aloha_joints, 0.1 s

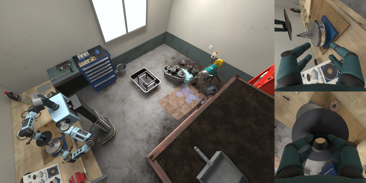R joints 71 14 -72 102 70 -102 134, 415 24 1157, 8 6 -100, 61 -79 0, 33, tips 20 -23 129, 19 25 131, -19 24 130, -19 -24 130. L joints -67 50 32 124 124 -44 -90, 313 272 1060, 47 -74 -48, -28 39 -88, 48, tips 19 32 131, 19 -32 131, -19 -32 131, -19 32 131. Torso joints 892. Base. Camera -369 864 2365, -30 -45 -84, -79 62 -5
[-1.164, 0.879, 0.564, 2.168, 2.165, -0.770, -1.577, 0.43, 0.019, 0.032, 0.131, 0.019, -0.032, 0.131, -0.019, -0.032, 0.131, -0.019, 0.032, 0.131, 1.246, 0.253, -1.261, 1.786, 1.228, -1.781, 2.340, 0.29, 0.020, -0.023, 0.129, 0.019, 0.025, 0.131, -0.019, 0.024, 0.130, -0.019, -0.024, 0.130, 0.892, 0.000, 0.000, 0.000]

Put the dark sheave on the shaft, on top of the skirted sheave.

[-1.167, 0.876, 0.565, 2.172, 2.163, -0.769, -1.578, 0.42, 0.019, 0.033, 0.131, 0.019, -0.031, 0.131, -0.019, -0.032, 0.131, -0.019, 0.033, 0.131, 1.307, 0.100, -1.292, 1.615, 1.250, -1.735, 2.115, 0.16, 0.018, 0.011, 0.111, 0.019, -0.025, 0.093, -0.018, -0.025, 0.094, -0.018, 0.025, 0.094, 0.892, 0.000, 0.000, 0.000]
